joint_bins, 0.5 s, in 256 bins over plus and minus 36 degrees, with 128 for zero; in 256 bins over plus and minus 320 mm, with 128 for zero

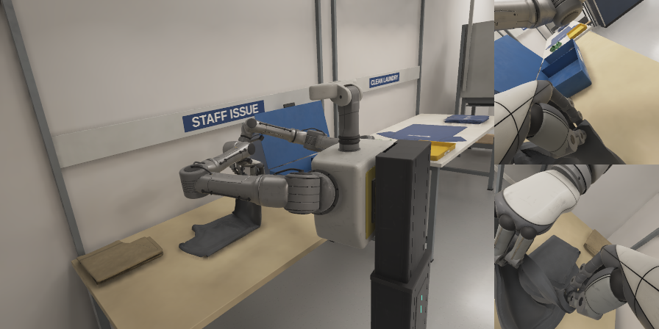R joints 72 48 -44 81 106 -83 -42, 712 -172 1043, 0 0 -100, 3 100 0, 0, tips 18 48 132, 25 60 135, 7 59 135, -11 54 131. L joints 85 31 -68 100 96 -53 -9, 575 -144 1014, 0 -7 -100, 5 100 -7, 0, tips 18 -46 132, 25 -61 135, 6 -62 135, -11 -57 131. Torso joints 689. Base. Camera -363 940 1549, 65 -70 -29, -75 -65 -11

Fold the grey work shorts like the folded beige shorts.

128 128 128 128 128 128 128 0 128 128 128 128 128 128 128 128 128 128 128 128 128 128 128 128 128 128 128 0 128 128 128 128 128 128 128 128 128 128 128 128 128 128 128 128
